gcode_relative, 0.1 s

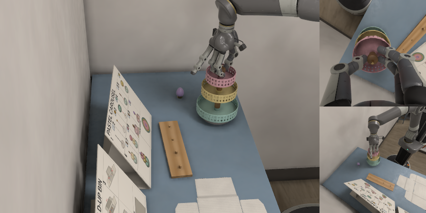R 625 -74 247, 0 0 -100, 54 84 0, 27, tips 0 -26 175, 30 20 177, 0 24 178, -30 124 158. Base. Camera 338 1482 1245, 26 -75 -61, -94 -34 1

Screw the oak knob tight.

G91 G1 X0.0 Y0.0 Z0.0 A-0.1 B0.1 C-11.2 S10.4
M100 (thumb) 0.0 1.1 -1.5
M100 (index) 0.0 -1.5 -0.9
M100 (middle) 0.0 -1.5 -0.6
M100 (ring) 0.0 -2.7 1.7
